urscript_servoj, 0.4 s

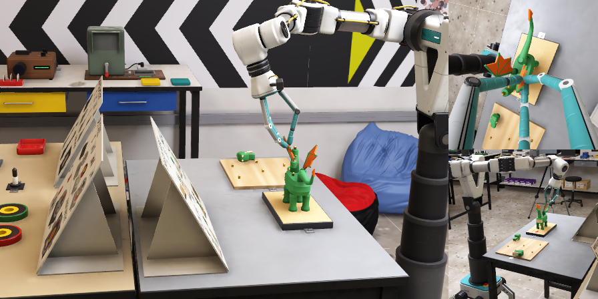R joints 96 -3 -96 63 120 -90 78, 531 167 208, -37 11 -92, 90 -20 -38, 0, tips 0 -7 197, 5 3 199, -2 4 198. Torso joints 450. Base. Camera 1002 1827 709, -17 -94 -29, -99 17 3
servoj([1.6819, -0.0549, -1.6736, 1.1019, 2.1006, -1.5747, 1.3587])
rq_move(255)
set_thumb([0.000, -0.007, 0.197])
set_index([0.005, 0.003, 0.199])
set_middle([-0.002, 0.004, 0.198])
set_torso([0.450])
set_base([0.000, 0.000, 0.0000])

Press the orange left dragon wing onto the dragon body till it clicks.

servoj([1.6743, -0.0639, -1.6774, 1.0804, 2.1048, -1.5823, 1.3550])
rq_move(197)
set_thumb([0.000, 0.016, 0.187])
set_index([-0.027, -0.016, 0.180])
set_middle([0.027, -0.016, 0.180])
set_torso([0.451])
set_base([0.000, 0.000, 0.0002])
